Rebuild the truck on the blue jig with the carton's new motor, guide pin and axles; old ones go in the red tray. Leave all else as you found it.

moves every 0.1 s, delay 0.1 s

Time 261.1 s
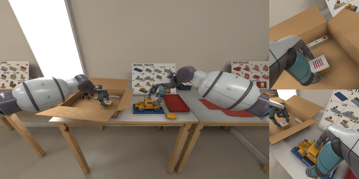C528 R532591380462590479462505592047t521512653i522605654m509554593e641563287 L442610403516599498489500401028t522475653i522410655m509444578e359553287 E500528

L501500502t500502500i499498500
Ri500495500 L501495501t500506500i499493500m500501504
Ri499495500 L500487501t500510500i500489500m500501507
L499473501t500511500i500489500m500500507
Ri499495501 L500460501t500510500i500490500m500500508
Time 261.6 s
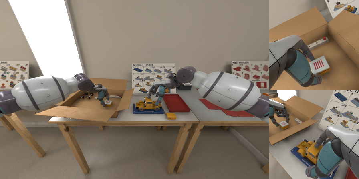C528 R532591380462590480462505592046t522512653i522604654m509554593e642563286 L442608403516599498489500401036t522481653i521404655m509445582e359553287 E500528

L501451501t500510500i500490500m500500507e500479501
L502449500t500511500i500490500m500501506e502476503
Ri499495500 L508452498500500501500t500511500i500489500m500500504e504479505
Ri499494500 L516460494501499501500t500512500i500489500e504483504
L529474487502498501500t500511500i500489500e506488506
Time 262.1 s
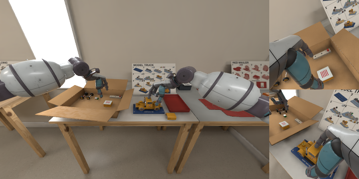C528 R532591380462590480462504592046t522512653i521604655m509554593e642563286 L443583402516599499489500401060t522497653i521387655m509446592e360543288 E500528

L540487481503498502500t500511499i500490498e508492508
L547499477503498502500t500509498i500491498e512496512
L549502477503497502500e513496513
Ri500494500 L549504476504497502500t500503499e517497516
L549505476504497502500e520497518
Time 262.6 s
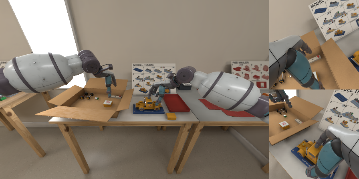C528 R532591380462590480462504592046t522512653i521604655m509554593e642564286 L463576393513599505493506400084t521512652i521371653m509445593e364539292 E500528

Ri500493500 L549504477504497502500e523497520
L549504477503497502500e527496522
L549505476503497502500
L548506477503497503500
L542516480503498502500e530503521
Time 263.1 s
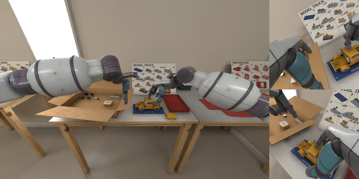C528 R532591380462590480462504592046t522512653i521604655m509554593e642564286 L487578381510599512498513401086t521514652i521370653m509445593e377538303 E500528

L533526485503498502500e525509517
Ri499493499 L519537491e517516511
L508543496e508521505
L501535500e502518501
Ri499493500 L500524501e500513500
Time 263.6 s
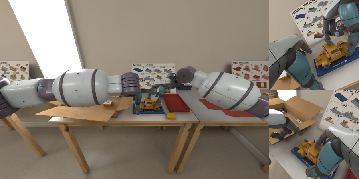C528 R532591380462590480462504592046t522512653i522604654m509554593e641563286 L503592373505598518502518402086t522514652i521370653m509445593e388543310 E500528

L501511501e500506500
hold
hold
hold
hold
Ri500492501
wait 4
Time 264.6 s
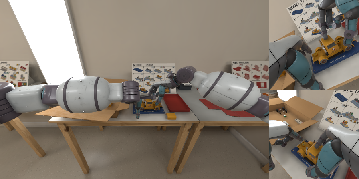C528 R532591380462590480462504592046t522512653i521603655m509554593e642563286 L504598373506598518501517402086t522514652i521370653m509445593e388547310 E500528

hold
hold
hold
Ri500493499
hold
hold
hold
hold
Ri499493500
hold
hold
hold
hold
hold
Ri500493501
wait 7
Ri500493499
hold
L510505501
Ri499494500 L525511500
L524516501e522508511
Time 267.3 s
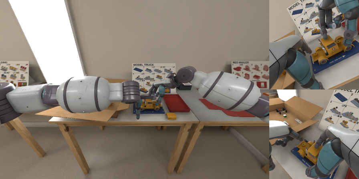C528 R532591380462590480462504592046t521512653i521603654m509554593e642563286 L505599373506598518501517402086t522514652i521370653m509445593e390547311 E500528

L508517503e507507503
L495513505e496505498
Ri499493500 L492507506500500499500
L491504507
L489503505i497502500
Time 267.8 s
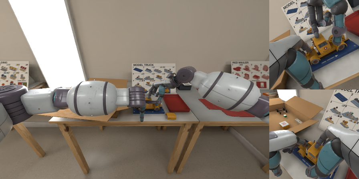C528 R532591380462590480461504592046t521512653i521604655m509554593e642564287 L510605375506598518501518402086t522514652i524369653m509445593e394550314 E500528

L488502500
L489502496i495505501
L491497494i494509502
L491492494i496511504
L503491495i498511504e504492502
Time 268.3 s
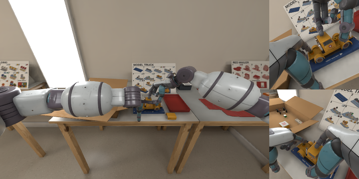C528 R532591380462590480461504592046t521512653i521603654m509554593e642563286 L505604374506598518501518402089t521514652i521365650m509445593e390550311 E500528

L522495496499499500500i501504502e520494511
Ri500494500 L525504499i502499500
L510512503i502496499
L497512507
L494506510
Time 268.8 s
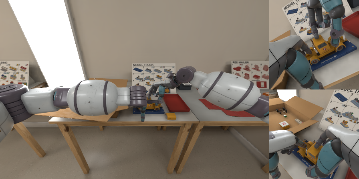C528 R531591380461590480461504592046t521512653i522603655m509554593e641563286 L511604373506598517502517402085t522514652i521372653m509445593e394550314 E500528

Ri499495500 L493502510i499498499
L491501508
L488501504i497497498
L487501500i495498499e490497495
L488501495i495502500
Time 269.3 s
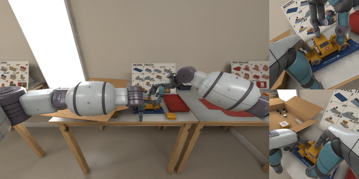C528 R532591380462590480461504592046t522512653i522603655m509554593e641564286 L508605376506598518500518402087t522514652i526368652m509445593e392551312 E500528

L493500491i494507502
L499501490i497510503
L504502490i499511504
L506498491i502511504
Ri500496500 L506492491i503511504
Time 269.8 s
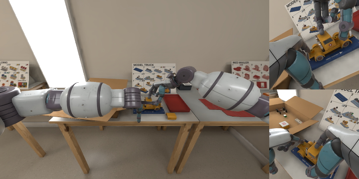C528 R532591380462590480462504592046t522512653i521602654m509554593e642563286 L506605372506598518502518402088t522514652i517365650m509445593e390551311 E500528

L510492497i504509503e506492504
L516495507i502500501
L514503511i502496499
L504511509i501495499
Ri499496501 L496512508
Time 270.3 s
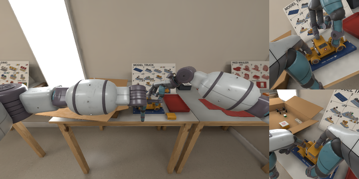C528 R532591380462590480461504592046t522512653i522603654m509554593e641564286 L511602372506598518502517402084t522514652i521374654m509445593e395549314 E500528

L494507509
L493502510
Ri499496500 L491502508i498498499
L488502504i496497498e492496496
L487501500
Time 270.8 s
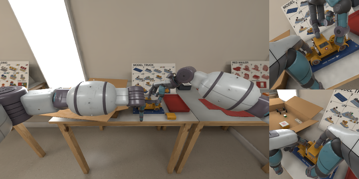C528 R532591380462590480461504592046t522512653i522603655m509554593e641564286 L509605376506598518501518402085t522514652i525371653m509445593e393551313 E500528

L489500495
Ri499497499 L493501491i495506502
L499502490i497509503
L504503490i499511504
L506499491i501512504
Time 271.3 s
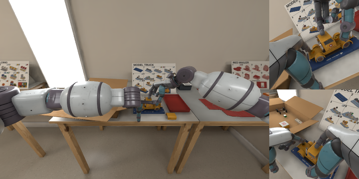C528 R532591380462590480462504592046t521512653i521603655m509554593e642563286 L505605374506598518502518402089t522514652i520363649m509445593e390550311 E500528

L505493491i503512504
L509492497i503511504
L516495506i502501501e515494508
Ri499497501 L514503510i502496499
L504511509i501494499
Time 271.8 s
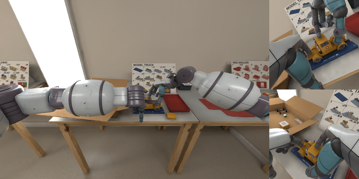C528 R532591380462590480462505592046t521512653i521603654m509554593e642563286 L510602371506598518502518402083t521514652i520376654m509445593e393549313 E500528

L496512508
L494507510
L493502510
Ri499496500 L491502509i498498499
L488501505i497498499
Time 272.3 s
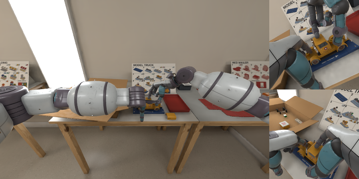C528 R532591380462590480461504592046t522512653i521604655m509554593e641564287 L510605375506598518501518402085t522514652i524372654m509445593e394551314 E500528

L487501500i495499499
L489501495e490498495
L493501490i495506501e494497497
L499501489i497509503
L504502490i499510503
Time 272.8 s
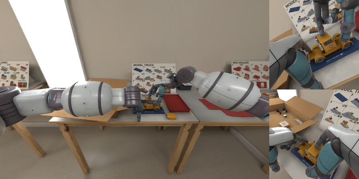C528 R532591380462590480461504592045t521512653i521602655m509554593e642564286 L505605374506598518501518402089t522514652i520363650m509445593e390550311 E500528

L506497491i502511504
Ri500498500 L505490492i503511504
L504486494i504508503
L501486498i502499500e499489500
Ri499498499 L496491505i502495499
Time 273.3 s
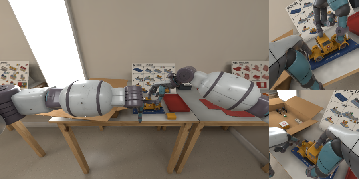C528 R532591380462590480462504592046t521512653i522603655m509554593e642563286 L507601369506598518502518402083t522514652i520376654m509445593e390549312 E500528

L490497515
L489502515
Li500499500
Ri499497501
hold
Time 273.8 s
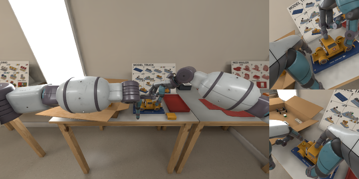C528 R532591380462590480462505592046t521512653i521603654m509554593e642564286 L504599373506598517502517402086t522514652i522370653m509445593e388547310 E500528

hold
hold
hold
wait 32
L516507499
L528513497e524505513
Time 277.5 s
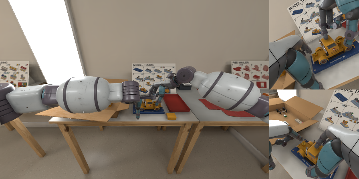C528 R532591380462590480462504592046t522512653i521603655m509554593e642564286 L504599373506598518502518402086t522514652i522370653m509445593e388547311 E500528

L521518500
Ri499498501 L505516505
L495511508
L494504509
L492502509
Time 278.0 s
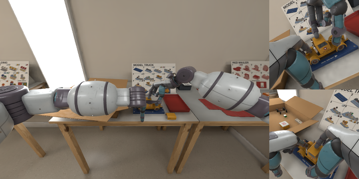C528 R532591380462590480461504592046t521512653i521603655m509554593e642564287 L510605375506598518501518402085t522514652i524371653m509445593e395551314 E500528

L490502507i497500499
Ri499497499 L488502502i496500499
L488502497i495502500e490497495
L491501493i495505501
L496501490i496509503
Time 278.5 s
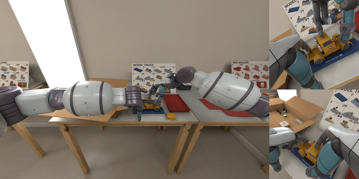C528 R532591380462590480461504592046t521512653i521602654m509554593e642563286 L506605375506598518501518402089t522514652i522363650m509445593e391550312 E500528

L501502489i498511504
Ri499498500 L505502490i501511504
L506496491i503512505
L507492493i504511504
L512493501i504507503
